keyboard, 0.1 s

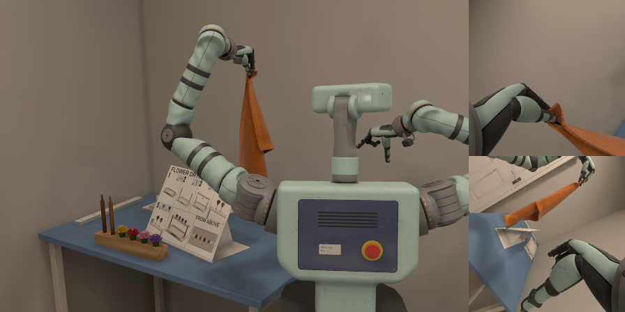R 416 329 1517, -13 89 44, -79 -36 50, 60, tips 13 -11 103, 13 88 104, 5 36 63. L 48 78 1587, 25 82 51, -59 55 -59, 0, tips 12 -35 106, 13 -48 107, 5 -38 52. Base. Camera 746, -1 21 98, 100 2 0

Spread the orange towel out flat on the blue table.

L> d1 B 21 -11 3.2
